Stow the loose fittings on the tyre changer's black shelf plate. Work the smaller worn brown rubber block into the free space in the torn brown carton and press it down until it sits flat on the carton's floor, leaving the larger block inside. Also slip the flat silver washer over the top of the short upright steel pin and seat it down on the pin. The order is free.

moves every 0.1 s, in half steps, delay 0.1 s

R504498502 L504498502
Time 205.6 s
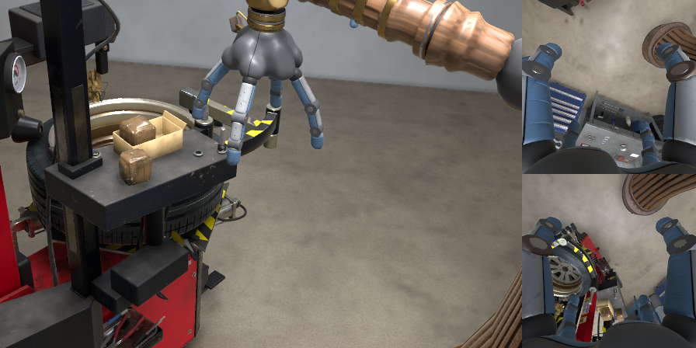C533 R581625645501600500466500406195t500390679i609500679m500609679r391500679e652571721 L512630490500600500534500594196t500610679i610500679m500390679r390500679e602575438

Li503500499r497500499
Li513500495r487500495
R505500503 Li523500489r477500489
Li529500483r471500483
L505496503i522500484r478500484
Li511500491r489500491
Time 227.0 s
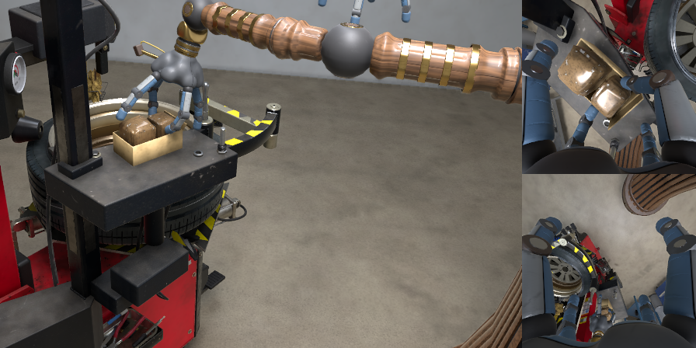C533 R582625646501600500466500406195t500390679i609500679m500609679r391500679e652570721 L457690597470593478441500580063t500541678i615500677m500458678r385500677e559614545

hold
Lt500496499m500507498
L506502496t500501500m500501500
Lm500499500
Lt500502500m500498500
Lt500501499m499497500
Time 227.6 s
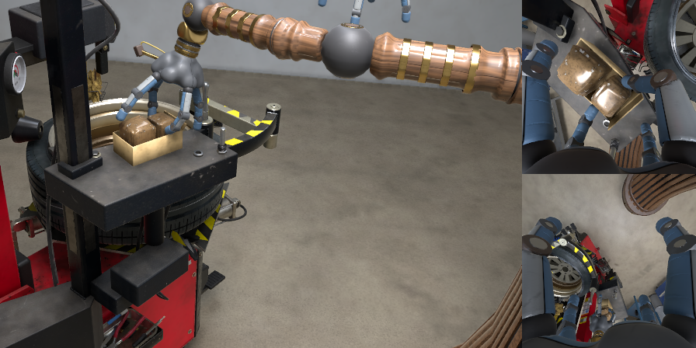C533 R581625646501600500466500406195t500390679i609500679m500609679r391500679e652570721 L457691597470593478441500580066t500544678i615500677m501458678r385500677e559614545

Lt500502500i502500499m499496501r498500499
Lm499495501
Lt500501500m499495501
L506492496m499494501
L504482495
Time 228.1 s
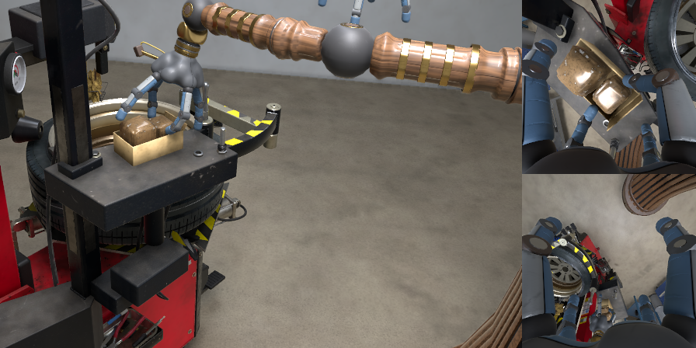C533 R581625646501600500466500406195t500390679i609500679m500609679r391500679e652570721 L457691597471593478441500580071t500546678i616500676m501456678r383500676e559614546

L504474497t500496501i530500481m499503501r471500482
L505472498t500490501m500510501
L505476498t500489500m500511500r479500485
Lt500488500m500512500
L504496495t500488500m500512500
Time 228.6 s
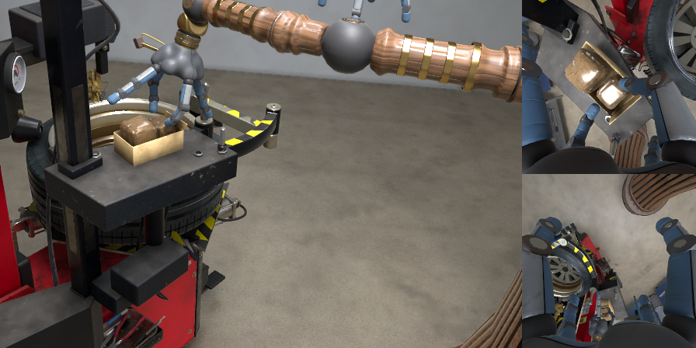C533 R581625646501600500466500406195t500390679i609500679m500609679r391500679e652570721 L457685597471593478441500580054t500535679i645500658m500462679r356500659e559611545

Lt500488500m500512500
Lt500495500m500512500
Lt500495500m500506500
Lt500499500m500502499
Lt500495498i499500501m500506497r498500498
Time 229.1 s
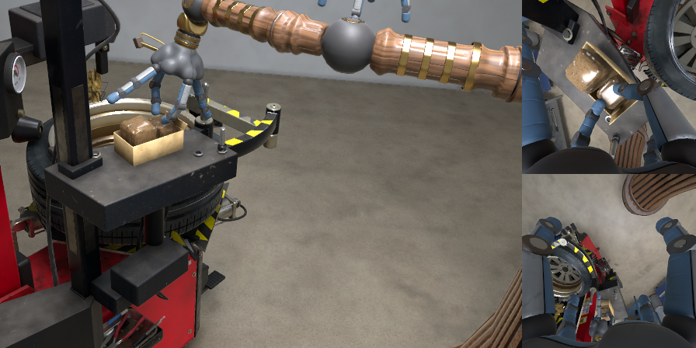C533 R581625646501600500466500406195t500390679i609500679m500609679r391500679e652570721 L457685597471593478441500580026t500522679i646500658m500477679r357500661e559611545

L505502498t500499500i500500499m500502500r497500497
L505508498t500497499i499500500m500505498r497500497
L504512497t500494497i497500503m500509496r500500499
L504510495t500501501i505500496m500499501r497500497
L504508495i505500496r497500497
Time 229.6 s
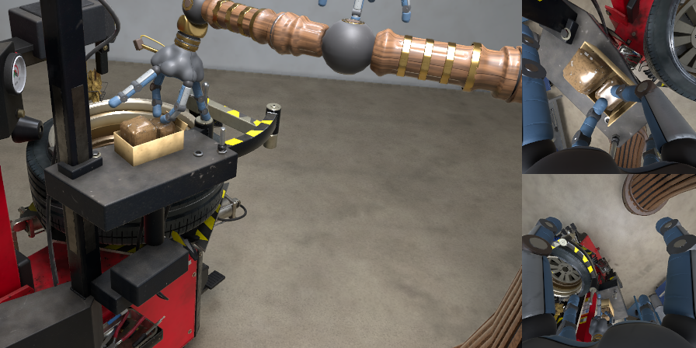C533 R582625646501600500466500406195t500390679i609500679m500609679r391500679e652570721 L457687598470593478441500580012t500516676i641500662m500485676r361500663e559612545

L504506495t500506503i504500496m500494503r497500497
Lt500507503m500493503
Lt500507504i501500499m499493504
Lt500508504m499492504r494500495
L504502497m499492504
L504492497t500509504m499491504
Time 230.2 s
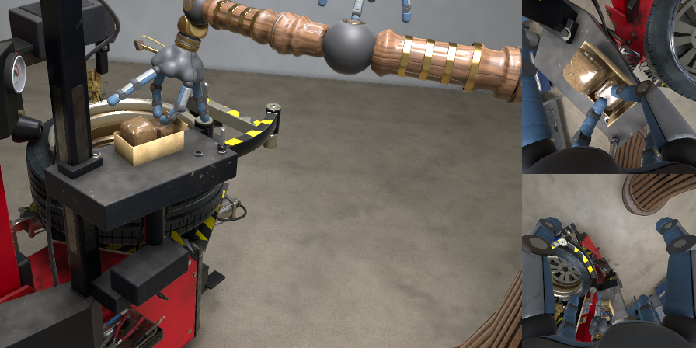C533 R582625646501600500466500406195t500390679i609500679m500609679r391500679e652570720 L457687597470593478441500580015t500517677i646500657m501483677r363500665e559612545

L504482497m499492504r495500496
L506472496t500500501m499494503r495500496
L507474495t500496498m500501499r495500496
L507486495m500504498r496500496
Lt500497498m500504498
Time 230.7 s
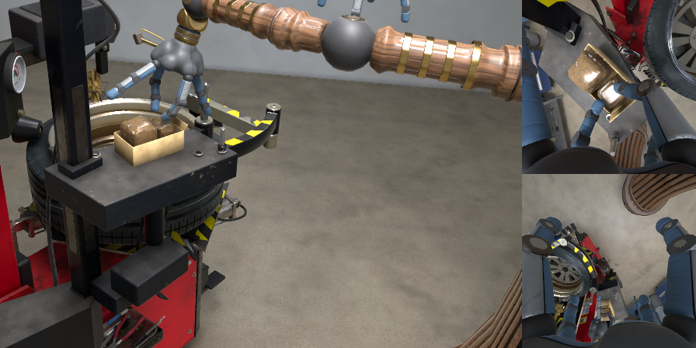C533 R581625646501600500466500406195t500390679i609500679m500609679r391500679e652570721 L457682597470593478441500580030t500524681i646500658m500475681r357500660e559610544

Lm500503499
hold
Lt500504502m500497501
Lt500525507m500475507
Lt500555508m500450508
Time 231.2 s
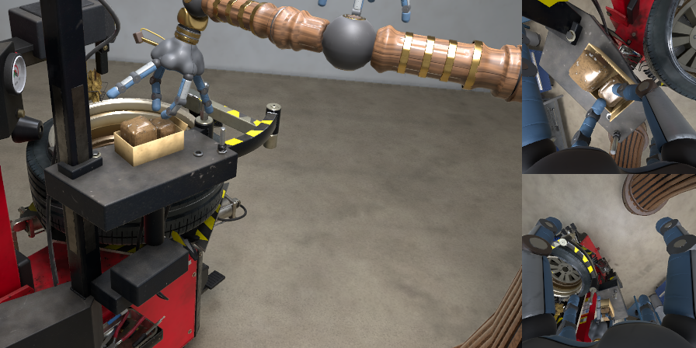C533 R581625646501600500466500406195t500390679i609500679m500609679r391500679e652570721 L457682597471593478441500580024t500522679i646500658m500478679r354500657e559610545

Lt500565502m500431501
Lt500556494m500437493
Lt500530494m500459492
Lt500518494m500480494
hold
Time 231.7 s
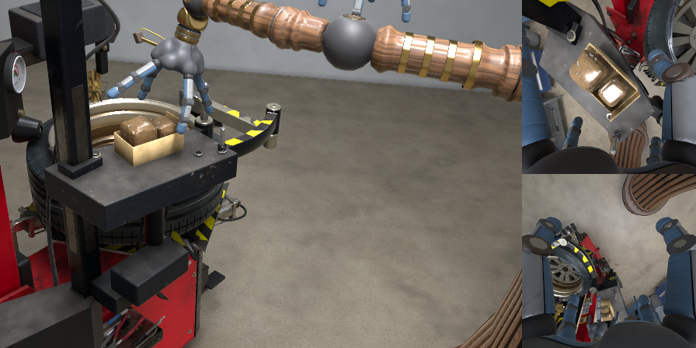C533 R582625646501600500466500406195t500390679i609500679m500609679r391500679e652570721 L457682597471593478441500580185t500602682i646500658m500397681r354500657e559610544

hold
L506498501t500496500m500501500
L509498504t500483500m500508500
L513500506503500499500t500486500m500512500
L514500507503502499500t500492499m500511499
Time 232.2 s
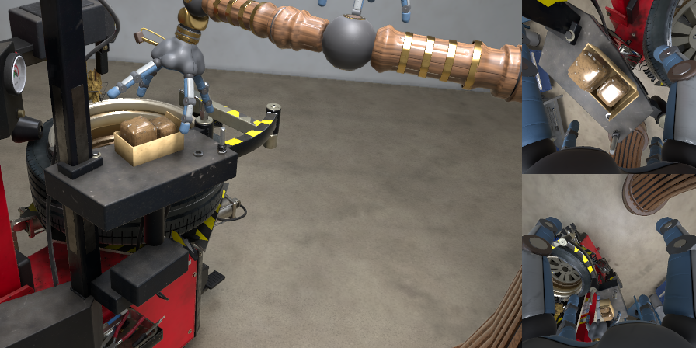C533 R581625646501600500466500406195t500390679i609500679m500609679r391500679e652570721 L458682598471593478441500580189t500602680i646500658m500394679r354500657e559610545

L515500510502502496500t500496499m500510499
L518500513502502496500t500497500m500511500
L522502515504502497500t500495500m500512500
L527504513504502497500t500494500m500513500
L532506511503502495500t500492500m500512500
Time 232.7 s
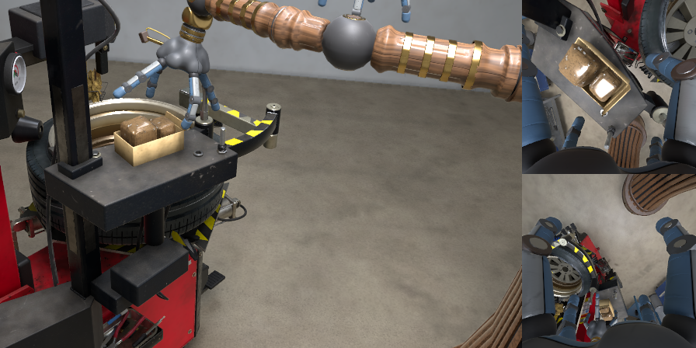C533 R581625646501600500466500406195t500390679i609500679m500609679r391500679e652570721 L461683602473594481442500581158t500591679i646500658m500413679r354500657e559610544

L535506510503502495500t500492500m500512500
L538508505504502495500t500493500m500512500
L538510499504502495500t500493500m500512500
L537510493503502495500t500492500m500512500
L537510489503502495500t500491500m500512500
